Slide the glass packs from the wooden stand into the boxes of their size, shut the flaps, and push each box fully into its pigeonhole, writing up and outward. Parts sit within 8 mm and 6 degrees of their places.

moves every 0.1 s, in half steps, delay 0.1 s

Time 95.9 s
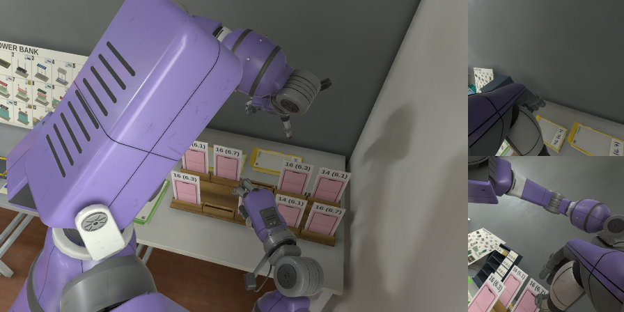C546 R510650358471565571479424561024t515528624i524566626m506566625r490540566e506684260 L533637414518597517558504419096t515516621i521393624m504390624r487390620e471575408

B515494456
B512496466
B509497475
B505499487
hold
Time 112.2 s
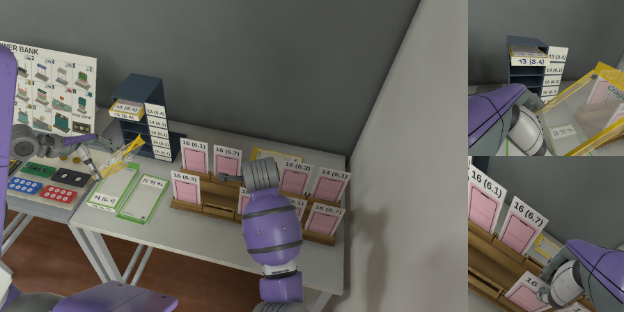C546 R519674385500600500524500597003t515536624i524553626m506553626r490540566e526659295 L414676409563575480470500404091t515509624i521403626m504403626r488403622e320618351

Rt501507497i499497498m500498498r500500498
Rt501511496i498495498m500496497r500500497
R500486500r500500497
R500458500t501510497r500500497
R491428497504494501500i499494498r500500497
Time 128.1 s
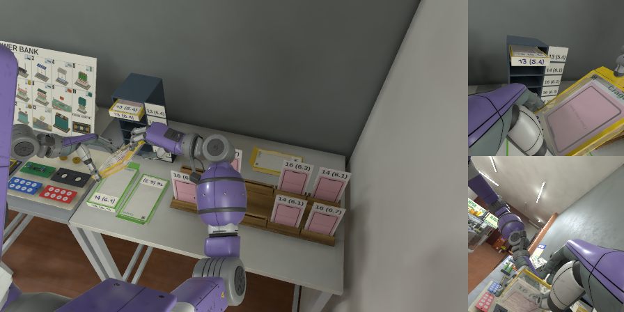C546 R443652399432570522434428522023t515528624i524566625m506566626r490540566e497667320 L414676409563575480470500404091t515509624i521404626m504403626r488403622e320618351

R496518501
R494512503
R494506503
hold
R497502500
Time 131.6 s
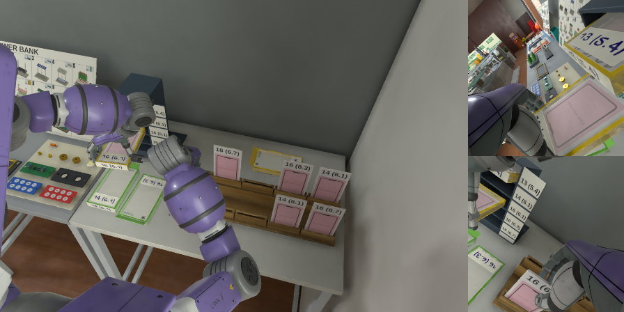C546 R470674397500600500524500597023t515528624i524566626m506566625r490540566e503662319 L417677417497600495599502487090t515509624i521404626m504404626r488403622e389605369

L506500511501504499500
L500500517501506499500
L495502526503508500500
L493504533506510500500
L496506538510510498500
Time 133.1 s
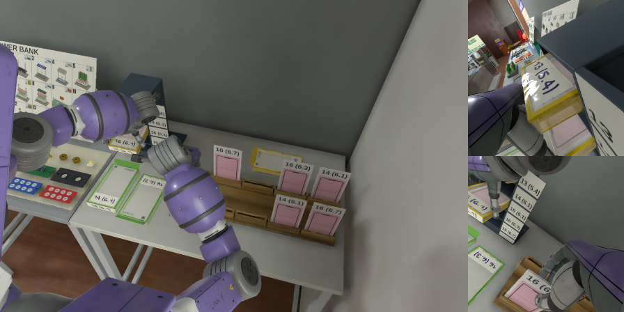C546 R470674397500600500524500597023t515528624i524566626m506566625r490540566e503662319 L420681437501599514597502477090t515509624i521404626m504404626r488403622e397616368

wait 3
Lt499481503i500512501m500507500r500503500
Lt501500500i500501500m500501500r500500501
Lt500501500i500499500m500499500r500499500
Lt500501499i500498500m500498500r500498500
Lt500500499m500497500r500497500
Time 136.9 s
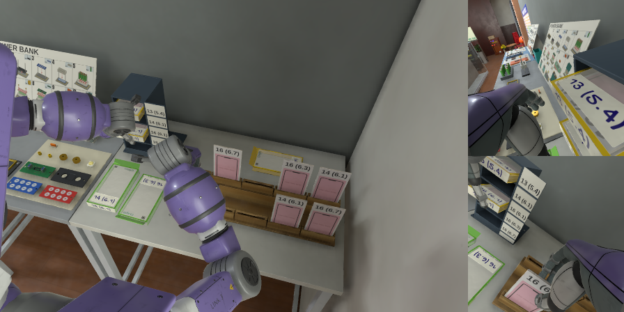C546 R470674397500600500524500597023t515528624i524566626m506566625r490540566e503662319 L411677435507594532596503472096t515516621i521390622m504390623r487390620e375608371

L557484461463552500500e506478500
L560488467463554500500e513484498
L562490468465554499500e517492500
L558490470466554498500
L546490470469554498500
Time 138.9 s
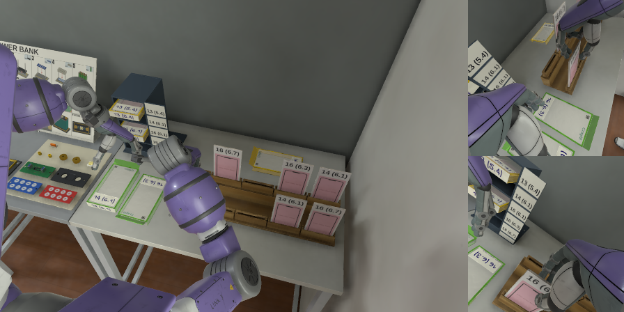C546 R470674397500600500524500597023t515528624i524566626m506566625r490540566e503662319 L423673404484590460422464450096t515516621i521390622m504390623r487390620e352615368

L530544507517556477500
L527536507515542481500
L513518504508520491500
hold
hold
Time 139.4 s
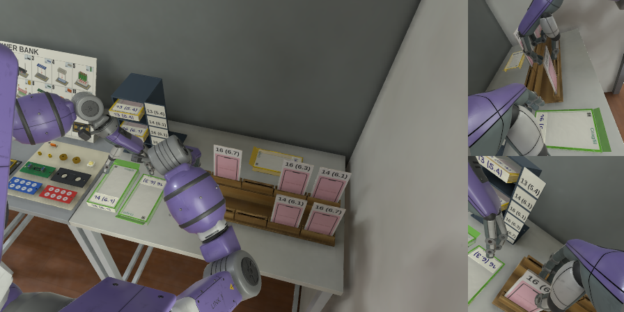C546 R470674397500600500524500597023t515528624i524566626m506566625r490540566e503663319 L429682406487597478403483483096t515516621i521390622m504390623r487390620e355624369

hold
L517522505508524489500
L535544509518546479500
L541556509521552476500
L537556511520550477500
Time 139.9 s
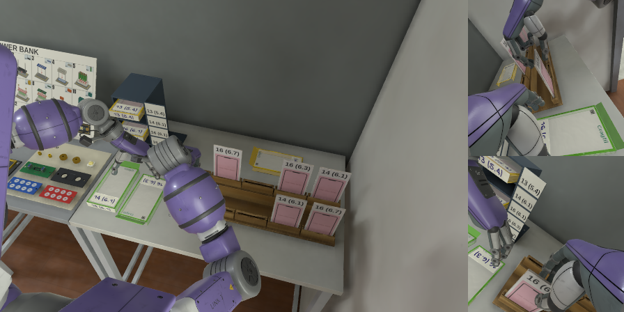C546 R470674397500600500524500597023t515528624i524566626m506566625r490540566e503663319 L434688408493599489400494504096t515516621i521390622m504390623r487390620e358628369

L526554508514536483500
L514548505510520490500
L506530503504510496500
hold
hold
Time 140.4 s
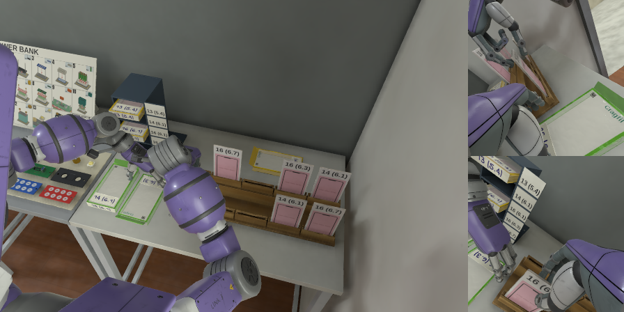C546 R470674397500600500524500597023t515528624i524566626m506566625r490540566e503663319 L439699410503600498404504528096t515516621i521390622m504390623r487390620e368638367

hold
Rt500505500i500493500m500495500 Lt500497501i500502501r500503502
Lt500491503i500507503m500503501
Rt500505500i500492499m500494500 Lt500498501i500503501m500502501r500502501
Rt500505500i500492499m500494500 Lt500495501i500505501m500502500
Rt500505500m500494500 Lt500484503i500509502m500506501
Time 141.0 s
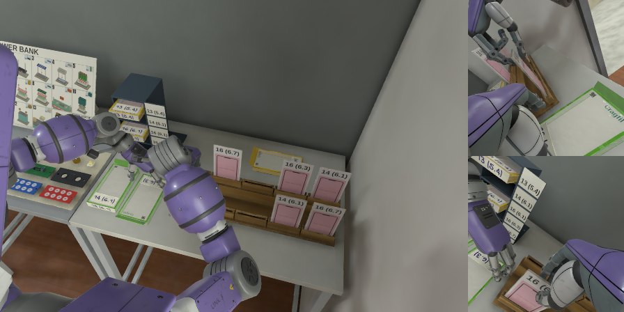C546 R470674397500600500524500597012t515533624i524559626m506561626r490540566e503662319 L439699410503600498404503528096t515511623i521395625m504392624r488392621e368638367

Rt500505500i500495500m500494500 Lt500502500i500496499m500501501
Rt500505500i500496500m500494500
Rt500503499i499499499m500499499
Rt501507497i499497498m500498498r500500498 Lt500503499
Rt501511496i498496498m500497497r500500497
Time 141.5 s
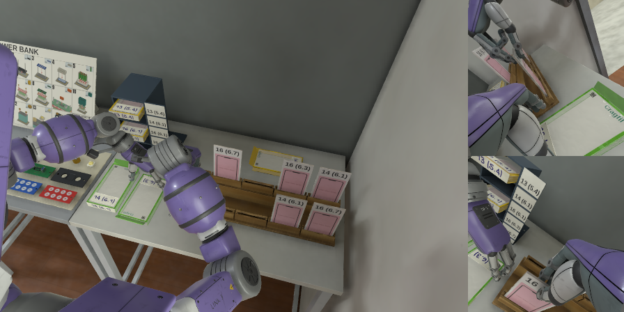C546 R470674397500600500524500597002t515537625i524553626m506553626r490540566e503662319 L439699410503600499404503528096t515512623i521396625m504394625r488392621e368638367

Rt501511496i498494498m500496497r500500497 L500512500
Rm499495498r500500497 L500532500
Rr500500497 L500542500
Rr500500497 L500536500e510510496
Rr500501497 L500526500e508504497
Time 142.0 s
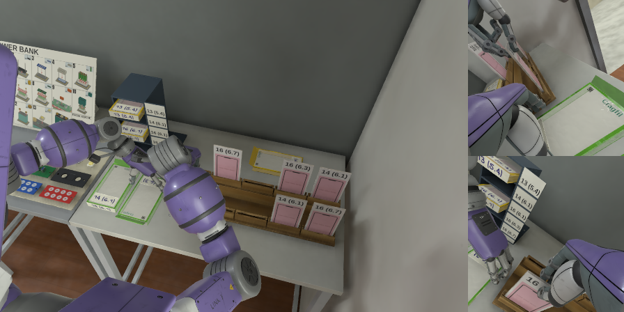C546 R470674397500600500524500597000t515538624i523553625m506554625r490540561e503663319 L439705410503600498404503528096t515513623i521395625m504393625r488392621e370641366

L500514500
Rm500496498r500501497 L500510500
hold
Li500498499
Rr500501499
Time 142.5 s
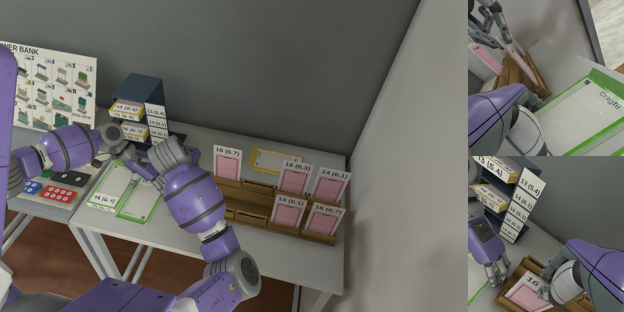C546 R470674397500600500524500597000t515538624i523553625m506554625r490541557e503662319 L439709410503600498404504528096t515513623i521395624m504393625r488392621e372642366

hold
Li501497499
hold
Li501500500m500505500r500505500
L500498500i500501500m500511500r500511500
Lm500512500r500512500
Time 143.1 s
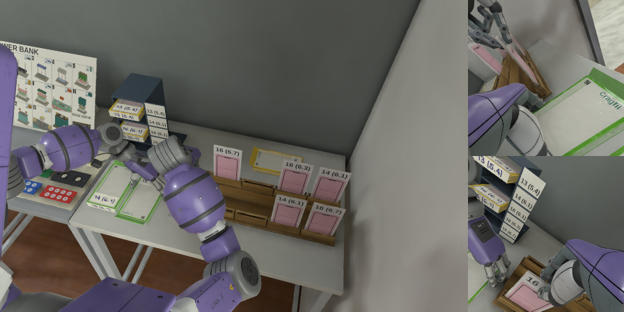C546 R470674397500600500524500597000t515538624i523553625m506554625r490542556e503662319 L439709410503600498404503528096t515513623i522396625m504397625r488396621e372642366

Lt500493502i499503501m500499500r500503500
Lt500476505i499510503m500499501
Lt501460504i499518503m500505501
Lt501459502i500522503m500509500r500506501
Lt501459501i500526503m500515499r500512501
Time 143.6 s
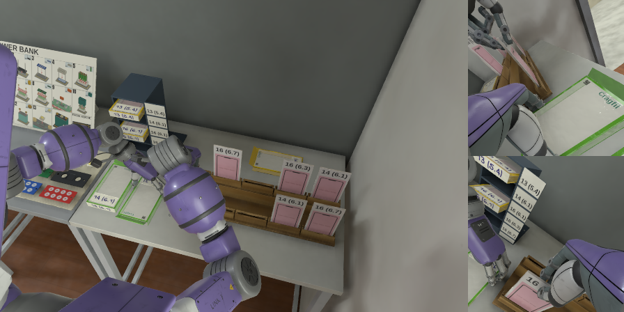C546 R470674397500600500524500597000t515538624i523553625m506554625r490542556e503662319 L439709410503600498404503528091t515506625i521398626m504400626r487400621e372642366

Li500527502
hold
Lt500459501r501511501
hold
Li500522502
hold
L500490500
L500466497
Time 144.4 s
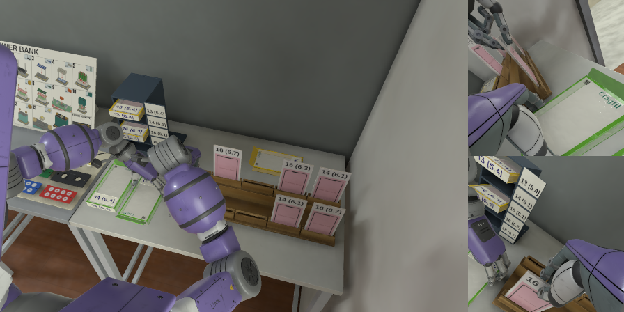C546 R470674397500600500524500597000t515538624i523553625m506554625r490542556e503662319 L439709410503600499404503528090t516507624i521402626m504402625r487402621e372642366

L496440487499490499500
L487426465490470499500
L475428445484454499500
L471434432480446497500e388458483
R500488500 L472444431477444495500t498458501
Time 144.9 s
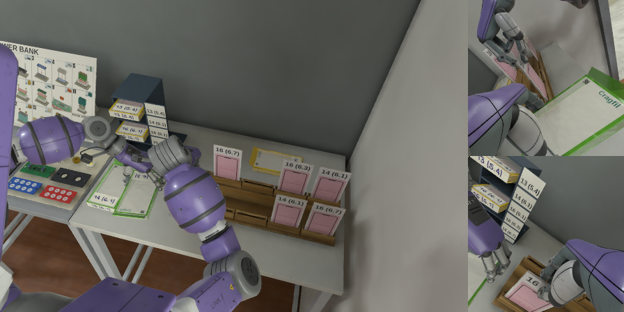C546 R470674397500600500524500597000t515538624i523553625m506554625r490542556e503662319 L436693403504600494400504507090t516507624i521402626m504402625r487403621e354635366

R500462500 L475448437477442492500
R501434499504494501500 L478450451474442486500
R501416493513482504500 L487454473476448476500
R504416487521468507500 L486460492476450471500
R505430483528456511500 L480470503476450468500e447496462
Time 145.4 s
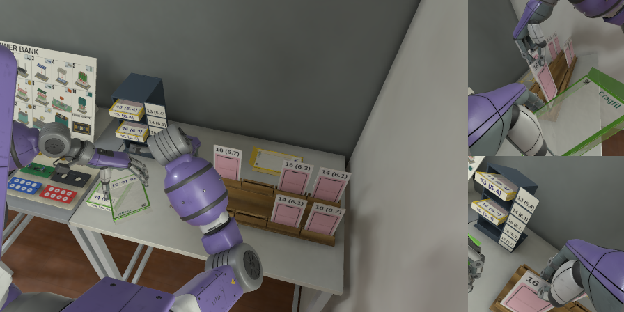C546 R470661396499600505518495598000t515538624i523553625m506554625r490542556e505658322 L431679389523595480412511454090t515507624i521402626m504402625r487402621e331627358

R507440482533450512500 L470480516477448469500
R507444482534448511500t500510497i499494497r500501500 L462492536476450473500
R505446483536446512500 L457500556471450478500
R505448483534448514500 L457504567472452483500
R507448484534448514500 L464506566474458489500
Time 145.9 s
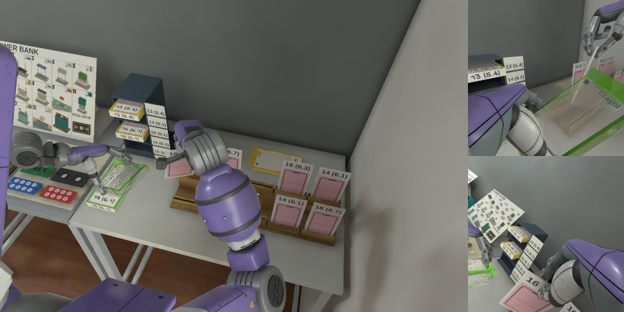C546 R471645393483594528479469593000t514538624i523553625m506554625r490543556e516659311 L424674394555581479444516419090t515507624i521402626m504402625r487402621e319628348

R508446486536448512500e507506482 L472504554479466493500t499459501m501513500
R508448486536448512500e496506496 L482502536486478495500
R508448486534448514500e490502510 L490502516
R504450487534448514500
R496458490533448512500 L500500500
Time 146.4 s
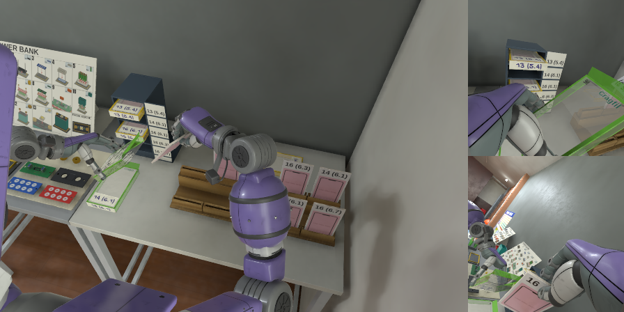C546 R472628388452577542444436552000t514538624i523553625m506554625r490543556e517660308 L417674408568572483473502404089t515507624i521402626m504402625r488402621e319628348

R484478496528456511500
R470506502517474505500
R468522505507490501500
R483514503
hold
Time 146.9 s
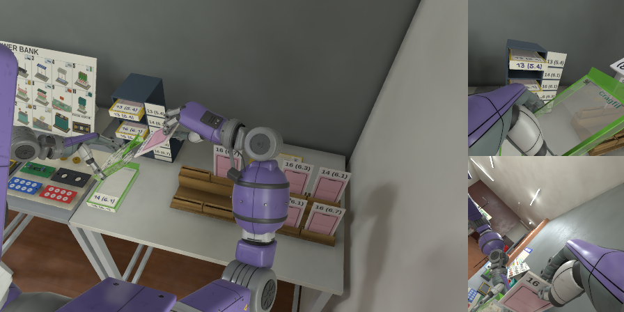C546 R466624388434564538437424518000t514538624i523553625m506554625r490543556e511661314 L417674408568572483473502404090t515507624i521402626m504402625r488402621e319628348

hold
Lt499460502i500521502r500511501
hold
R493498502500502500500
R487496502499506499500
R484498502497506500500
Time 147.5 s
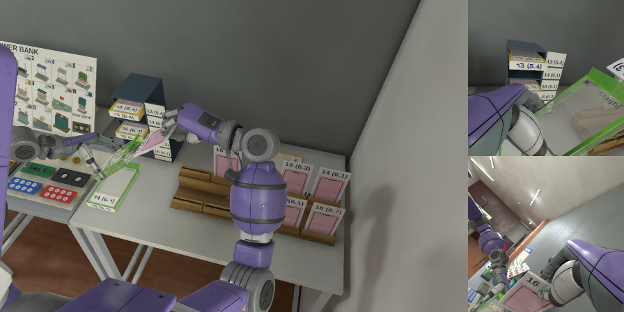C546 R465624388434564539438424519000t514538624i523553625m506554625r490543556e510662314 L417674408567572483473503404090t515508624i521402626m504402625r487403621e319628348

R483498503497506500500
R479508505
R477518506
R482520502
R486514497
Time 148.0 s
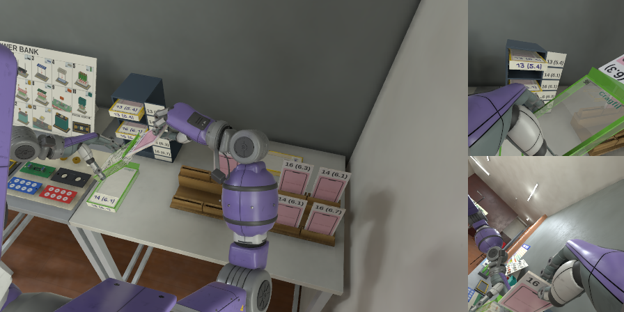C546 R460626389436565540438425522000t514538624i523553625m506554625r490543556e509663314 L417674408567572483473503404090t515508624i521402626m504402625r487403621e319628348

R491508494
R493506493
R493508499499498501500t502510497i499495499 Lt499460502i500520502m499513501
R493510507496496501500
R492516523493492502500
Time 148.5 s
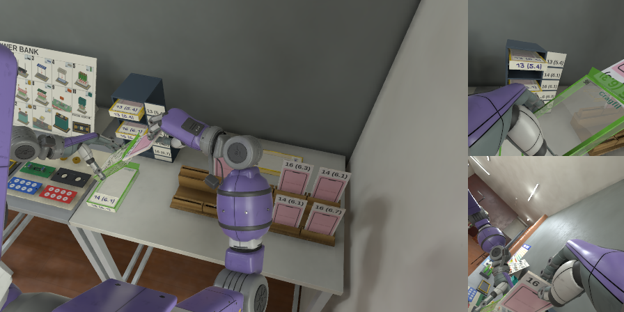C546 R457629388435565540438425522000t514538624i523553625m506554625r490543556e507665313 L417674408567572483473503404090t515508624i521402626m504402626r487403621e319628348

R492522534489488503500
R485528536487488504500
R478534534489488503500
R468542527493492502500
R461546520
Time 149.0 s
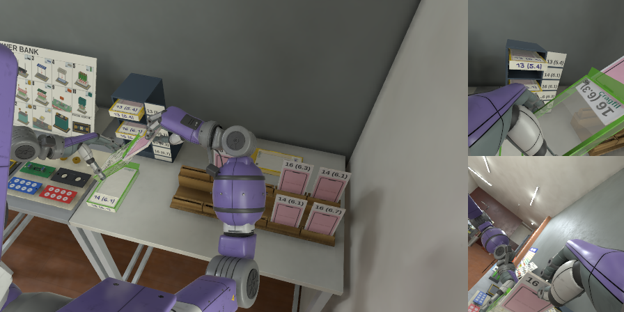C546 R453636395430566526438425523000t514538624i523553626m506554625r490543556e503663320 L417674408567572483473503404090t515508624i521402626m503403626r487403621e319628348

R461544515
R465540510
R480524506
R493508502
hold
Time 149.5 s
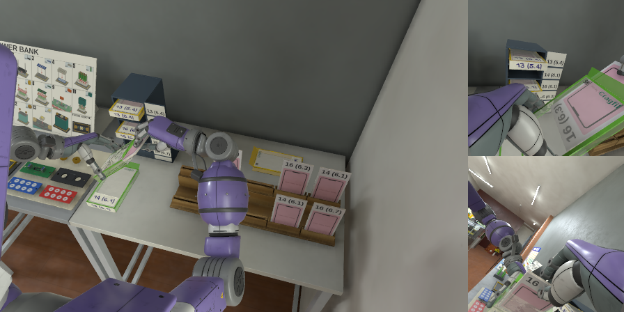C546 R444646399429566525438425523000t514538624i523553626m506554625r490543556e496666320 L417674408567572483473503404090t515508624i521402626m503403626r487403621e319628348

hold
R499502501t501508497i499495498m500496498
R496506501t500503499i500498499m500499499 Lt498461502
R493508502t500499500i500501500m500501500
Rt500499500i500502500m500501500
R516486496t500498500i500502500m500502500
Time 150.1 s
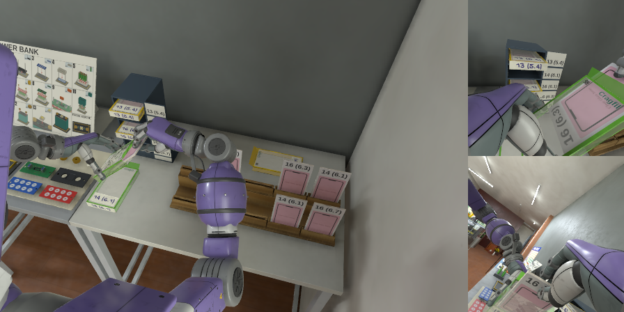C546 R443648399430566525438425523002t514537624i524554625m506555625r490543556e496667320 L417674408567572483473503404090t515508624i521402626m503403626r487403621e319628348

R541466490497502500500t500498500i500502500m500502500
R573456491489512497500t500495500i500506500m500505500r500499501
R598460497479526493500t501491500i500511500m500509500r500498505
R613464504473536490500t501493500i500509500m500508500r500499505
R616470510469540489500r500499505
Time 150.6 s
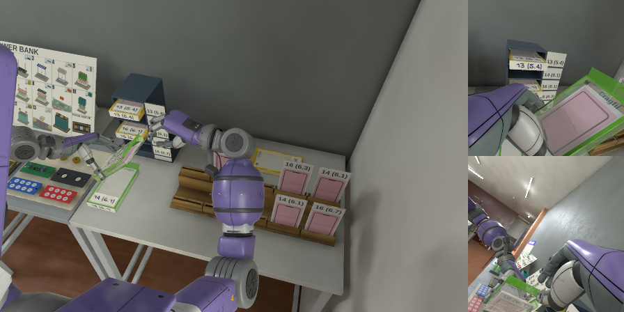C546 R458640398434570526439429536015t514531624i524561625m506561625r490542558e505663318 L417674408568572483473503404090t514508624i521402626m503403626r487403621e319628348

R619476513467544488500r500499505
R623482511466548486500r500499504
R622494507467548485500r500499503
R625502504469550483500
R620514503470550482500
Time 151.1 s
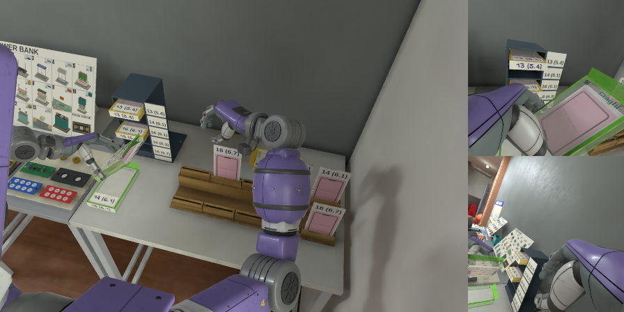C546 R492635401455585526457454578024t515527624i524566625m506566625r490540565e522649313 L417674408568572483473503404090t514508624i521402626m503403626r487403621e319628348

R622524501470550479500
R619534499471550478500
R616540496471550478500
R614546494471550475500
R610550496473546476500
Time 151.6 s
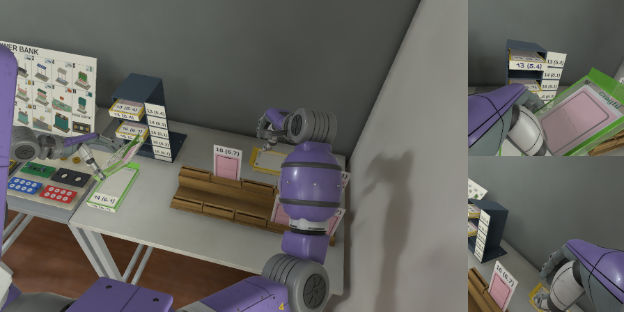C546 R526642400482597515494484599024t515527624i524566625m506566625r490540566e530640308 L417674408567572483473503404090t514508624i521402626m503403626r487403621e319628348

R589556497477538480500 Lt499462502m501513500
R564562498484528485500
R534564500493514490500
R508556500499504496500
R497534500
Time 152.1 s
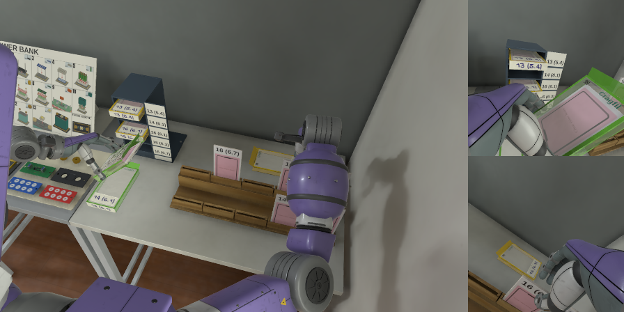C546 R549658399499600500524500597024t515527624i524566625m506566625r490540566e531638308 L417674408567572483473503404090t514508624i521403626m504403626r487403621e319628348

hold
hold
R500500500
Rt500503500i500497500m500497500
Rt500505500i500495500m500495500
Ri500495500m500495500
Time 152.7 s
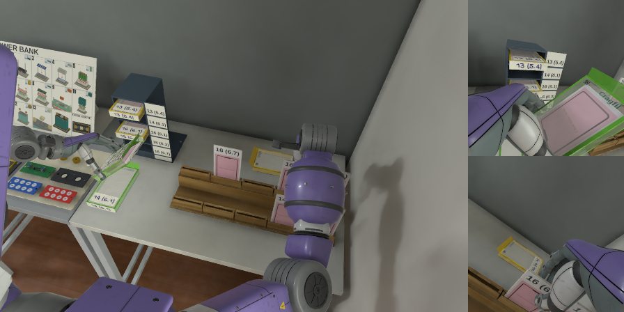C546 R548662399500600500525500597023t515527624i524566625m506566625r490540566e531640307 L417674408567572483473503404090t514508624i521403626m504403626r487403621e319628348

Rt500504500i500495500m500495500
Rt500504500i500495500m500495500
Rt500504500i500494500m500495500
Rt500504500i500494500m500494500
Rt500504500i500494500m500494500
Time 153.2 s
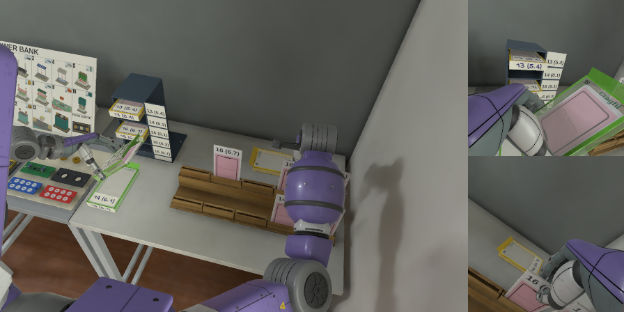C546 R548662399500600500524500597007t515535624i524557626m506557626r490540566e531640307 L417674408567572483473503404090t514508624i521403626m504403626r487403621e319628348

Rt500504500 Lt500463502m500513500r500512502
Rt500503499i499498499m500499499
Rt501508497i499497498m500498498r500501498
Rt501512495i499495497m500496496r500500497 Li500519501r501509501
R500496500t501511496i499495498r500500497
